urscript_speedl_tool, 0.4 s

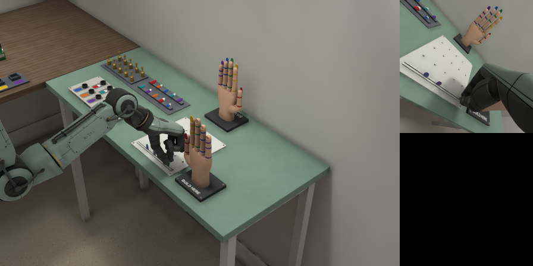R -91 1024 1227, 12 98 -17, 83 0 56, 0, tips 20 45 149, 22 62 150, 8 53 82, -13 49 73. Base. Camera 1066, 0 60 80, 100 0 0

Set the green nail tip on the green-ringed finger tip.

speedl(in_tool([-0.038, -0.001, -0.180, -0.05, 0.00, 0.04]), a=5)
rq_move(255)
set_thumb([0.000, 0.000, 0.000])
set_index([0.000, 0.000, 0.000])
set_middle([0.000, 0.000, 0.000])
set_ring([0.000, 0.000, 0.000])
set_base([0.000, 0.000, 0.000])
